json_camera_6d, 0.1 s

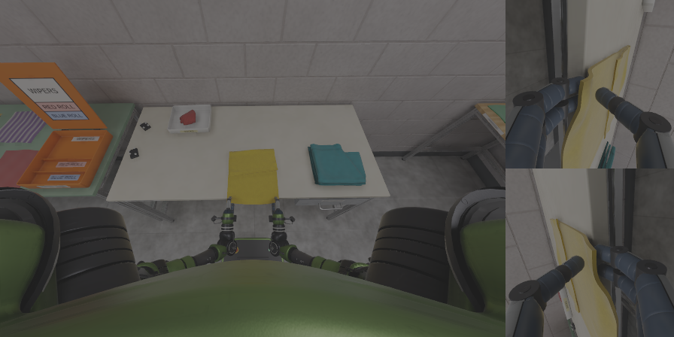R 127 180 932, 0 -60 80, -1 80 60, 11, tips 0 -15 146, 12 12 147, -12 15 147. L -124 178 933, -1 -60 80, 0 -80 -60, 10, tips 0 15 145, 12 -12 147, -12 -13 147. Base. Head 0 62. Camera 1725, 0 -47 -88
{"right": {"position": [0.127, 0.180, 0.932], "rotation": [1.000, 0.007, 0.000, -0.006, 0.799, 0.601], "gripper": 0.011, "thumb": [0.000, -0.015, 0.146], "index": [0.012, 0.012, 0.147], "middle": [-0.012, 0.015, 0.147]}, "left": {"position": [-0.124, 0.178, 0.933], "rotation": [-1.000, 0.000, -0.007, 0.004, -0.799, -0.601], "gripper": 0.010, "thumb": [0.000, 0.015, 0.145], "index": [0.012, -0.012, 0.147], "middle": [-0.012, -0.013, 0.147]}, "base": [0.000, 0.000, 0.000], "head": [-0.001, 1.083]}

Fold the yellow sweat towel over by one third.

{"right": {"position": [0.127, 0.183, 0.934], "rotation": [1.000, 0.007, -0.001, -0.005, 0.800, 0.600], "gripper": 0.002, "thumb": [0.000, -0.010, 0.146], "index": [0.012, 0.006, 0.147], "middle": [-0.012, 0.010, 0.147]}, "left": {"position": [-0.124, 0.181, 0.935], "rotation": [-1.000, 0.000, -0.007, 0.004, -0.800, -0.601], "gripper": 0.000, "thumb": [0.000, 0.010, 0.145], "index": [0.012, -0.006, 0.146], "middle": [-0.012, -0.007, 0.146]}, "base": [0.000, 0.000, 0.000], "head": [-0.002, 1.083]}
